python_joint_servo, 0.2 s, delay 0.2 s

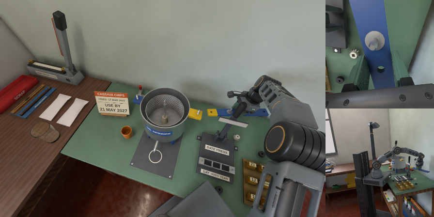R joints -33 54 60 11 71 62, 526 348 136, -17 10 -98, 54 84 -1, 40. Torso joints 580. Base. Head 57 55. Camera -20 227 728, 31 48 -82, 84 -55 0
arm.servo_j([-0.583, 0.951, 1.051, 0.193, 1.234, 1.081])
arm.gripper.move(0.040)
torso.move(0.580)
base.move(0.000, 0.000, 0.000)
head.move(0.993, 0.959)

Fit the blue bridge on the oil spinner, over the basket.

arm.servo_j([-0.648, 0.827, 0.993, 0.168, 1.453, 0.893])
arm.gripper.move(0.001)
head.move(0.991, 0.959)
